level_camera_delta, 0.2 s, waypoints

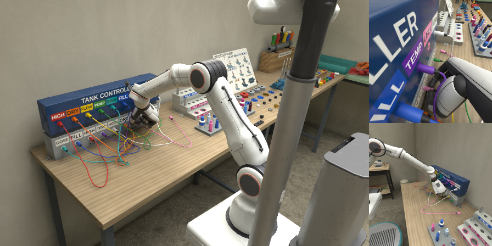R -210 703 1308, -50 84 23, 69 23 69, 0, tips 21 53 154, 26 79 157, 9 64 90, -14 61 80, -31 59 72. Base. Camera 746, 3 46 89, 100 -6 0

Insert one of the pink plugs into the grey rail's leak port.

R502501499500500500500t503497500i500504499m500499508r500495510l502497508 B500500500
